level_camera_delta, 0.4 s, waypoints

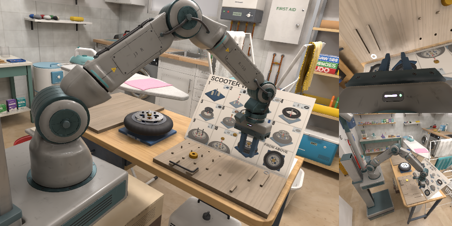R 315 416 796, -1 100 0, -68 0 74, 30. Base. Camera 482, 4 35 94, 99 -10 0

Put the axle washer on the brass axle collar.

R562511455500434500500 B500500500
